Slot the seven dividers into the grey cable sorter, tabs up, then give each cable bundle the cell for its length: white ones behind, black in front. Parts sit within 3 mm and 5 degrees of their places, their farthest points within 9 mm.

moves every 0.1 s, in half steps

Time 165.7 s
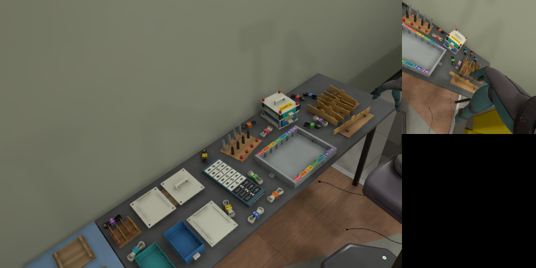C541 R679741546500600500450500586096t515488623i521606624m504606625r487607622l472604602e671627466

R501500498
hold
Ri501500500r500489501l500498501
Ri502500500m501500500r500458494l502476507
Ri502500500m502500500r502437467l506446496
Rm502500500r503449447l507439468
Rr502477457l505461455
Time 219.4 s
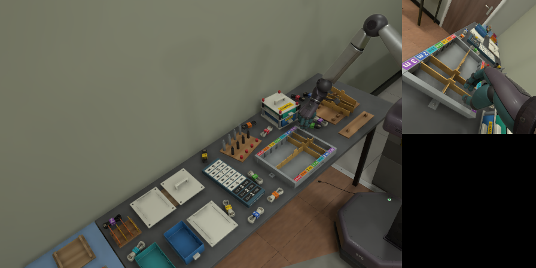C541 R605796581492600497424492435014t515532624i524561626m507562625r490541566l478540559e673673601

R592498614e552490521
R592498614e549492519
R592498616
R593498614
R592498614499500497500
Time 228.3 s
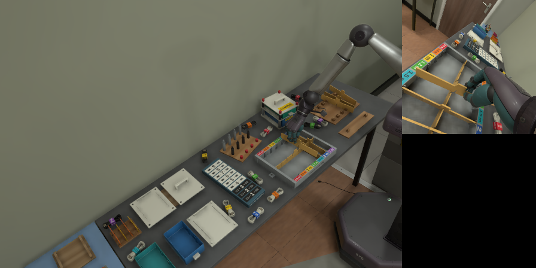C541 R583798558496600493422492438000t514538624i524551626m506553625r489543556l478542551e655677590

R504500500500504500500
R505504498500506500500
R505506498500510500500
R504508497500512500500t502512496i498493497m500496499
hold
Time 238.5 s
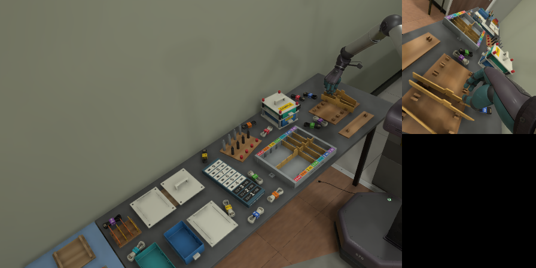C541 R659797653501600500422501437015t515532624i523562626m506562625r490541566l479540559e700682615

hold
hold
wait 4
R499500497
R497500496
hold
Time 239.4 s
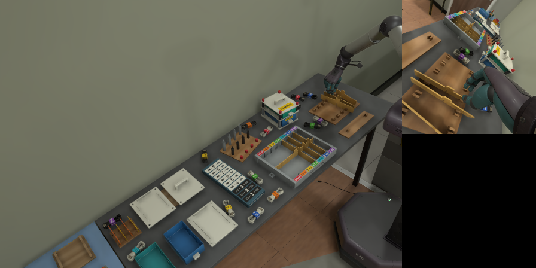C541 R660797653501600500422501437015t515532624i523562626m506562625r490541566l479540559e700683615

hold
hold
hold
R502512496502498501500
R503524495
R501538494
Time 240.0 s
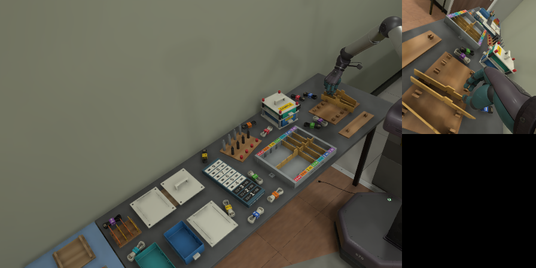C541 R660799653501600501423501437015t515532624i523562626m506562625r490541566l479540559e700684615

R500544496503498499500
R502548496
R502546496
R502540496
R501532498
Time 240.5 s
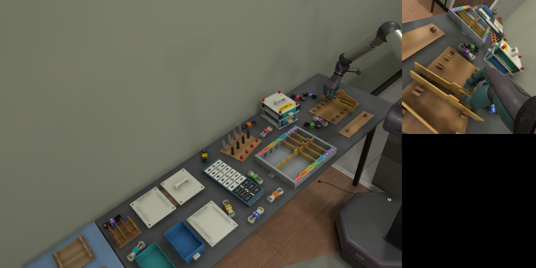C541 R660808653502600502423502436015t515532624i523562626m506562625r490541566l479540559e699690617

R501522498
hold
hold
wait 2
R501498498499500502500t500505500i500493500m500495500
R501498498496500503500
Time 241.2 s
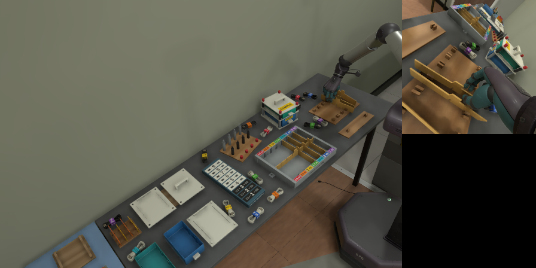C541 R660810653501600502423502436013t515533625i524561626m506561625r490541566l479540559e699693618

R500498500495500506500t500505500i500493499m500495500
R502498501494500508500t500505500i500493499m500495500
R503498499493500510500t500505500m500495500
R503498499493500510500t500500499i500499500m500495500
Rt500505498i499498499m500499499
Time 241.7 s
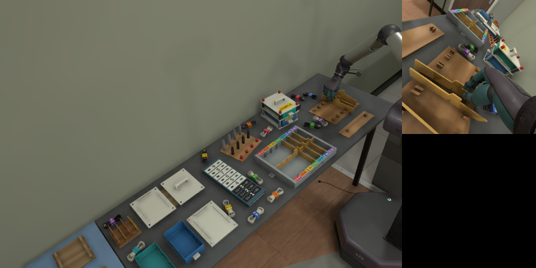C541 R660810653496600498423496436001t515537625i524553626m506553626r490541566l479540559e702696618

R503500499496500505500t501510496i499496498m500498498r500500497l500500498
Rt501514495i499495497m500498497
R501498498t501512496m499497498r500500497l501500497
R499492497i498494498m499496498r500500497e488494497
R499482497l501500498e490488497
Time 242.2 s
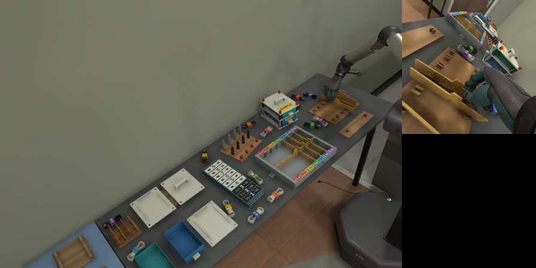C541 R660810653494600496423493436000t515539624i524553625m506554625r490540563l479540556e703697619

R499468497r500500497l500500498
R501452498
R501422498r500500497l500500498
R495396493
R472394466r500501497l500501498
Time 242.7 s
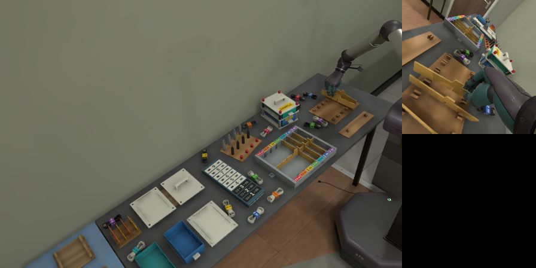C541 R660800653494600496423493436000t515539624i523553626m506554625r490540559l479540553e702688617

R445406435
R423428407
R411442395r500501499l500501499
R406452387498502499500e456428454
R405456385
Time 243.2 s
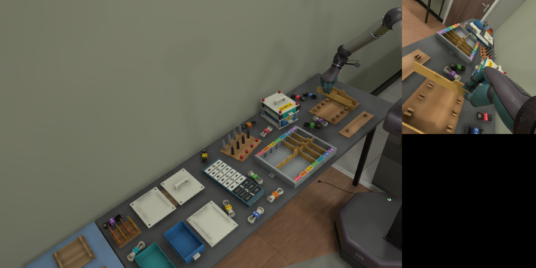C541 R646785637495600496423493436000t515539624i523553626m506554625r490542557l478541552e698670609

R403458384i499493497r499501499
R403458384
R403462384
R403466384
R401480383498502499500e448474461
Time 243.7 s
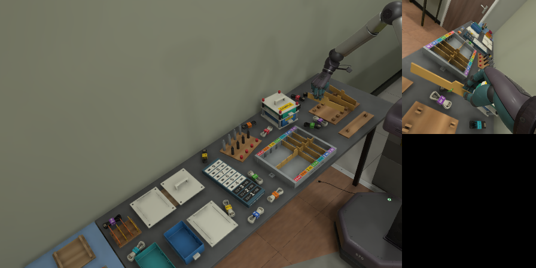C541 R627777615495600495423493437000t515539624i524552625m506554625r490542556l478542551e690660600

R401494383e443486466
R401510383e438500472
R403522384e435512477
R403528384499502502500e432522480
R403532384
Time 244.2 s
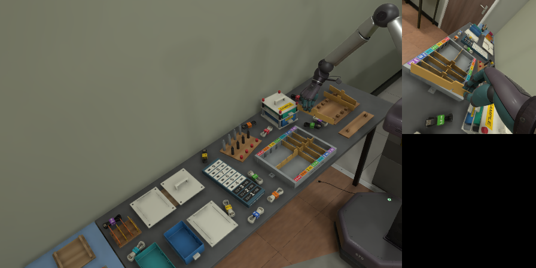C541 R607779592496600495422493438000t515539624i524552625m506554625r490542556l478542551e678660594

R403534384
R405534385500502500500
R405534385
R407534386498502499500
R408536388e417546460
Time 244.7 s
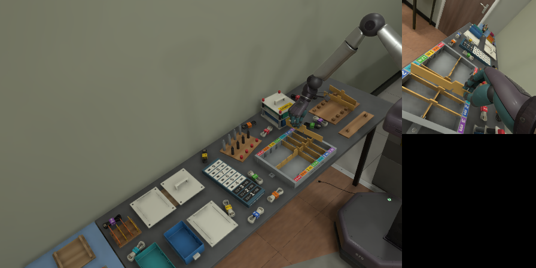C541 R587786570496600494421493439000t515539624i524552625m506554625r490542556l478542551e663667589

R415540396e421548457
R430546415499502502500e433552465
R449550435
R470546461t503511497
R487536480
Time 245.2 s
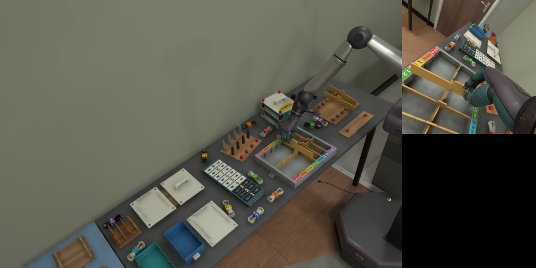C541 R574796554496600493421493439000t515539624i524552625m506554625r490542556l478542551e650676583

R497522492
hold
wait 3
R502498501
hold
hold
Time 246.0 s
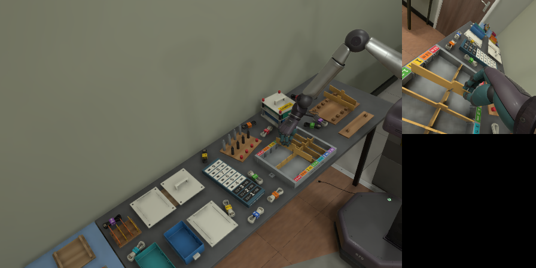C541 R573799553496600493421492439000t515539624i524552625m506554625r490542556l478542551e649679583

hold
hold
R504498500
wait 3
R503502499502504501500
R503506499504506502500
R503508499504508502500
R503508499t502511496i497493497
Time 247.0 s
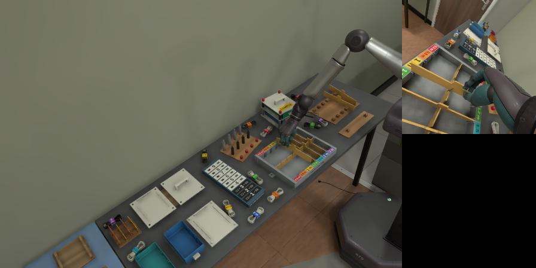C541 R573799553495600495419493441000t515539624i524552625m506554625r490542556l478542551e649680584

R503510499502504501500
R503514499
R504514497503502504500
R504514497505502504500
R505512498506502505500
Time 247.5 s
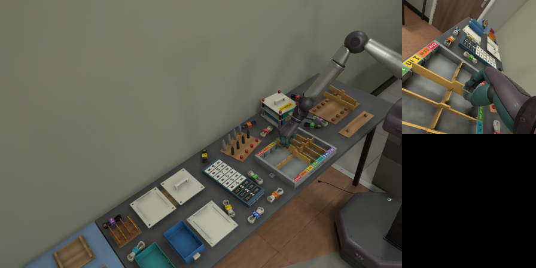C541 R573802553494600497418493443000t515539624i523552625m506554625r490542556l478542551e650683587

R506512496506500505500
hold
hold
hold
hold
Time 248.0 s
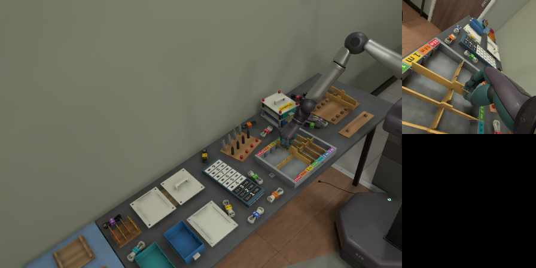C541 R574804553491600499418493443000t515539624i523552625m506554625r490542556l478542551e651685589

hold
R501500503498500499500t503520492i498489495m500492496r500500501
R497504505494500495500t505532483i496482491m499486492
R496508507492500494500t506537479i496480489m499483490
R496510507r500501499
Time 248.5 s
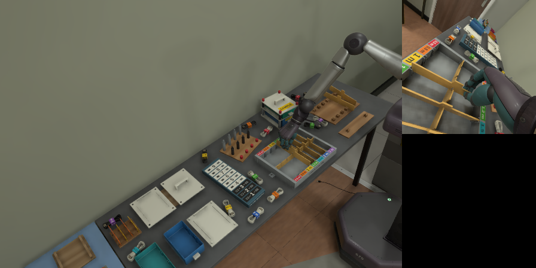C541 R573805553494600496418493443000t515540624i523552625m506553624r490542557l478542551e649685588

R499512506
R499514506
R499516506i496480490
R500516504
R500516504
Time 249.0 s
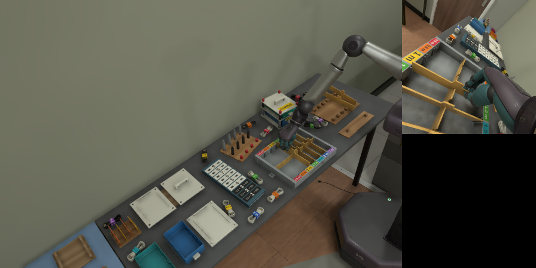C541 R573807553495600495418493443000t515541623i524552625m505553624r490543556l478542551e648687587

R501516503
R503516504
R504516502
R504514502
R504514502
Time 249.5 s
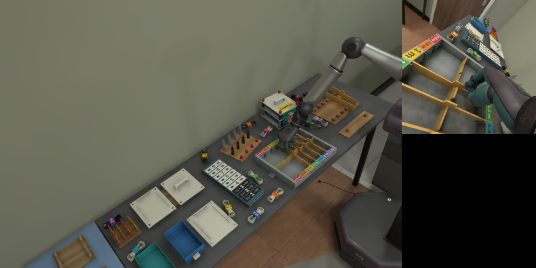C541 R573810553494600495418493443000t515541623i524552625m505553625r490543556l478542551e648690588

R504516502
R504516502
R502514501
Rt506535480i495479489m500483490
hold
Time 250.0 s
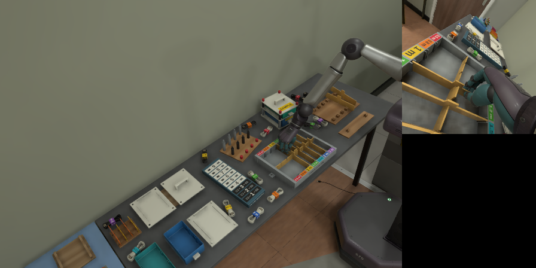C541 R573812553494600495418492443000t515541623i523552625m505553624r490543556l478542551e648692589

hold
R504508502t505529486i497483492m499486493
R504506502t502512496i499493498m500495498
R504502502t500499500i501501500m499501500
R504500500t499497500i501503500m497503500
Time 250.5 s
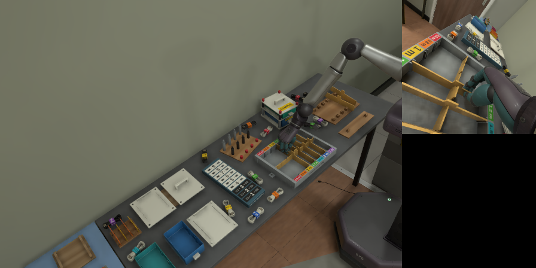C541 R573812553494600495418493443000t515539624i523553626m507555625r490543556l478542551e648692589

R504496500t500495500i500505500m499504500
R504492500t500493500i500508500m499507500r500500503l500499503
R503478499t500495500m500507500r500500504
R503466499i501504500m500503501r500499504l501498506
R503446499r500497504e502448481
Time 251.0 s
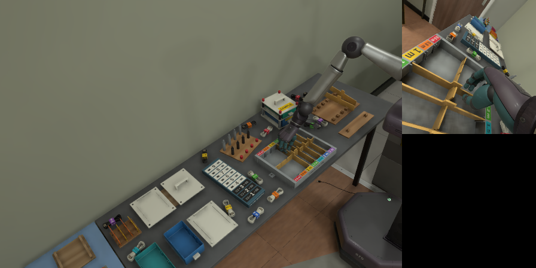C541 R573809553494600496418493443014t515533624i523561625m506562625r490542560l478540556e649690589

R507428504m500499500r500497504l500500503e509430478
R527424527t500500501r500498503l500500502e526426493
R550434553r500500502l500500502e547432514
R576456581r500500502
R592476598
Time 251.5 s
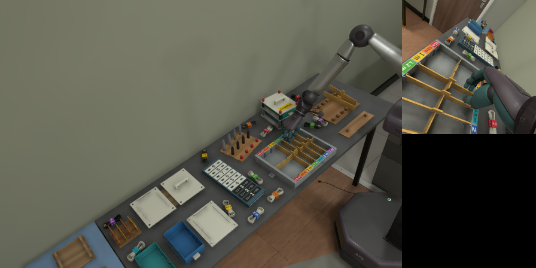C541 R581797561494600496418493443014t515532625i524562625m506561625r490540565l478539559e655677589

R600490606
R602496610
R602498610e576484546
R602498610e573484538
R604498611e571484532
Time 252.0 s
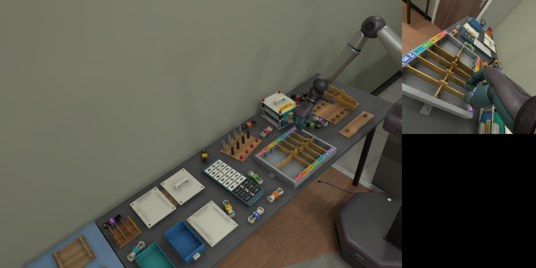C541 R600796583494600496418493443014t515533625i524562625m506561625r490540565l478539559e671674600

R604498611e569488531
R604498611e566490528
R602498610e563494526
R601498612e560498523
R601498612501502498500e558502522
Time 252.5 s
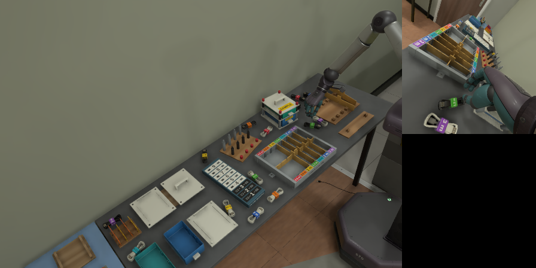C541 R620796605494600495418492443014t515533625i524562625m506561625r490540565l478539559e685672606

R603498613e557506521
R604498611e553508519
R604498611e550514520
R602498610500500500500e548520521
R602498610e545524522
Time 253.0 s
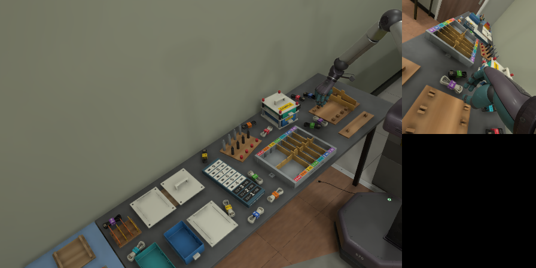C541 R639796627494600496418493444014t515533625i524562625m506561625r490540565l478539559e695673610

R602498610
R602498610
R601500607
R598500605
R591502596
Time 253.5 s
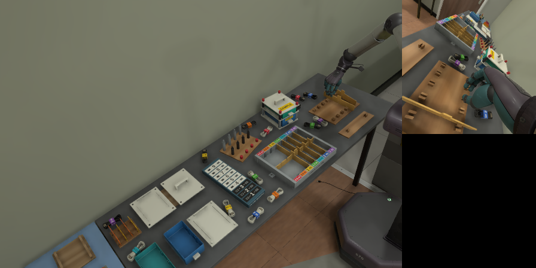C541 R658796649494600496418492444014t515533625i524562625m506561625r490540565l478539559e704680614

R572504575
R552506552
R528506529
hold
hold
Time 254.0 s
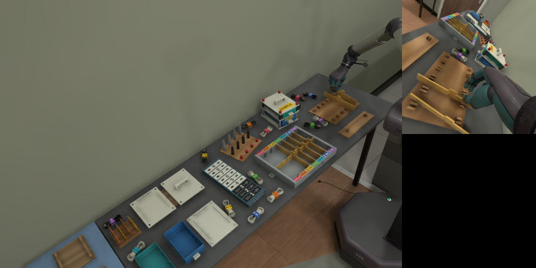C541 R667797658494600496418493444014t515533625i524562625m506561625r490540565l478539559e709687617

hold
R501498498
hold
hold
hold
hold
R497498496
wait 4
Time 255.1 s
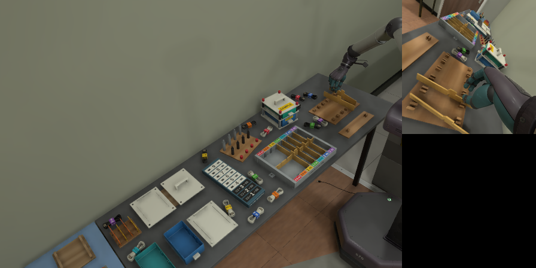C541 R667797658494600496418493444014t515533625i524562625m506561625r490540565l478539559e709687617

R502512496
R500526496
R500540496
R499548497
R499548497e489540508
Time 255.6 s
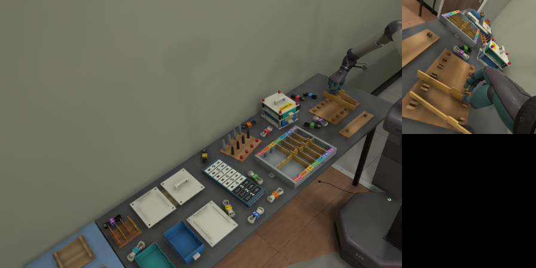C541 R666803657494600496418493444014t515533625i524562625m506561625r490540565l478539559e708691618

R501546498
R501540498
R502534496
R501522498503500499500
hold
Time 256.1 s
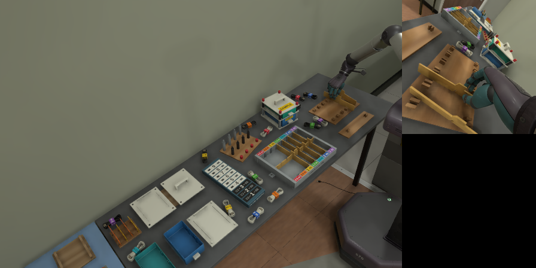C541 R666810657494600496418493444014t515533625i524562625m506561625r490540565l478539559e707697619

hold
hold
hold
Rt500506500i500495500m500496500
hold
Rt500506500i500494500m500496500
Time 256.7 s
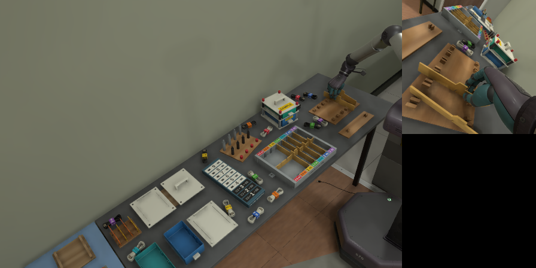C541 R666810657495600497418494444005t515537625i524557626m506558625r490540565l478539559e707697619

Rt500506500i500494500m500496500
Rt500505500i500494500m500496500
Rt500502499i500497499m500495500
Rt500504499i499497499m500499500
Rt501510496i499496498m500499498l501500499
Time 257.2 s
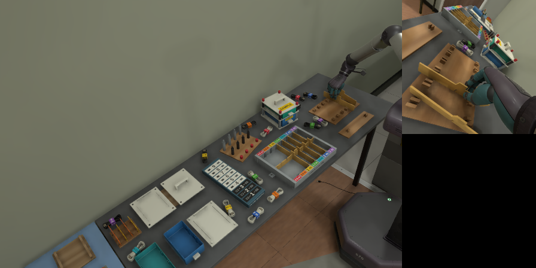C541 R666810657495600497418494444000t515539625i524554626m506555626r490540565l478539559e707697619

Rt502514495i499494498m500497498r500500497l501500497
Rt502515494i498493497m500495497
Rt502513495r500500497
R501492498r500500497l501500498
R501482498l501501498
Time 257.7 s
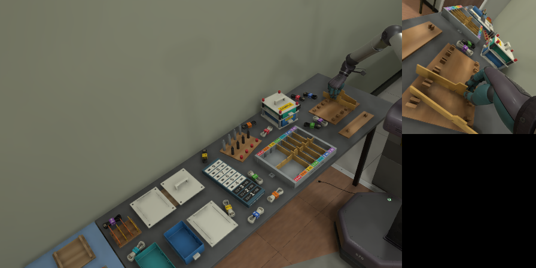C541 R667810657495600497418494444000t515541624i524554626m506555625r490540561l479539556e707697619

R501468498
R501452498r500501497l500500498
R499426497
R495402493r500501497l500500498
R474400467
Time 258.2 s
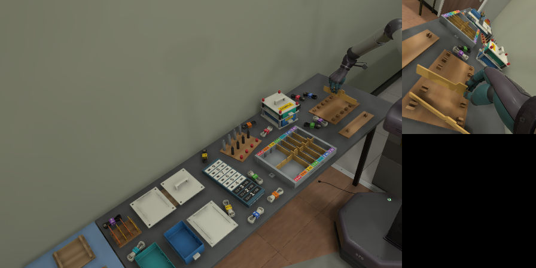C541 R666798657495600497418494444000t515541624i523554626m506555625r490540558l479540553e708689617

R447412436
R424432410498498499500r500501499l500501499e466410461
R410446396e459420460
R406456392e457430461
R405462389497498501500r499501499l500501499e459438460
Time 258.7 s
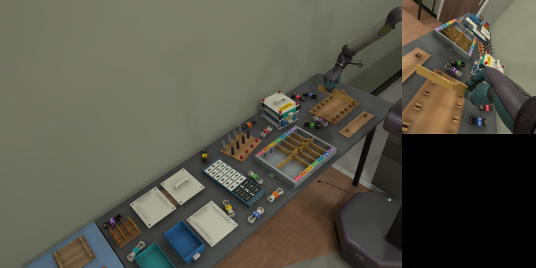C541 R651786640495600496418494443000t515541624i523554626m506555625r490541557l478541552e703671610

R406462387
R404462387
R406462387
R406464387
R405466389498498499500
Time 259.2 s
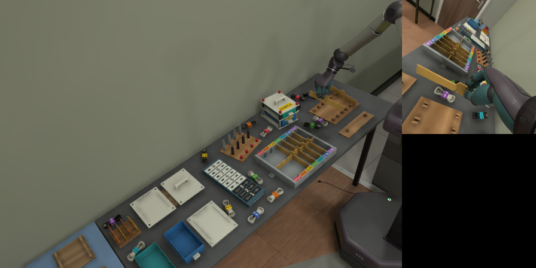C541 R632779618495600495418493443000t515541624i523554626m506555625r490542556l478542551e695661602

R403472388e449470459
R401484387e442480463
R402496386e440492468
R404508387e438504477
R406518387499498502500e435514482
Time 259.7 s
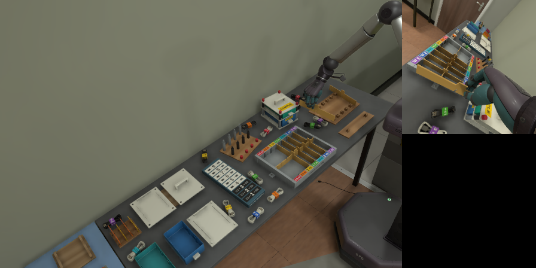C541 R612777597496600495419493442000t515541624i523554626m506555625r490542556l478542551e684657595

R406526387
R406528387
R406530387500498500500
R405528389
R405528389
